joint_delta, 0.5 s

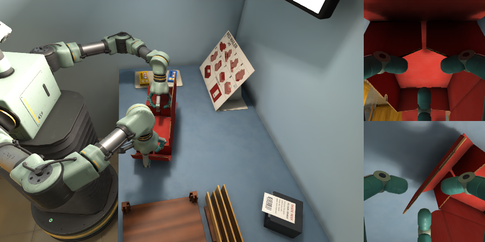R joints 103 34 -94 90 -110 103 112, 546 -153 144, 4 13 -99, -4 99 12, 44, tips 0 -30 133, 26 15 133, -26 15 133. L joints 86 41 -83 88 -107 94 47, 550 165 76, 1 -37 -93, 87 45 -17, 44, tips 0 30 132, 26 -15 132, -26 -15 133. Torso joints 287. Base. Camera 651 -631 870, 1 67 -74, 100 4 5

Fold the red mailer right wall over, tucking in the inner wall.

R422546470498471452494501t500500500i500500500m500500500 L485502502499501486501505t500503502i506501504m500500500 B500500500
